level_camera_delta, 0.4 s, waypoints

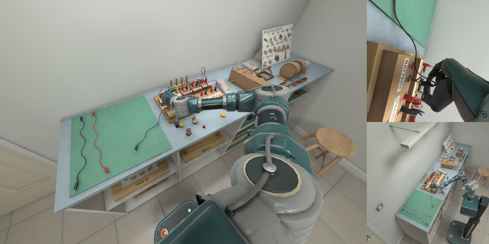R -64 495 559, 23 54 81, -97 1 26, 1, tips 18 35 107, 19 56 108, 7 45 65, -10 42 58, -21 41 53. Base. Head -36 52. Camera 1396, 0 79 62, 100 0 0

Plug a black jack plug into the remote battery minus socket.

R499517500507500506499t501505498i501495497m500500500l500500500 B500500500 E500500
